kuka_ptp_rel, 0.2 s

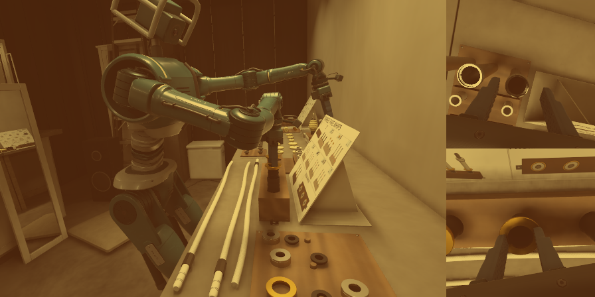R joints 69 12 -78 96 -110 99 69, 406 18 126, 0 0 -100, 19 -98 0, 36. L joints 93 37 -85 58 -97 83 21, 649 307 251, 26 0 -96, 0 -100 0, 56. Torso joints 414. Base. Camera 394 -874 388, -18 96 -23, 98 16 -7

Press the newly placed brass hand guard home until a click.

R: PTP_REL {A1 0.17, A2 0.06, A3 0.18, A4 0.18, A5 0.18, A6 0.15, A7 0.08}
R: GRIP(36.3)
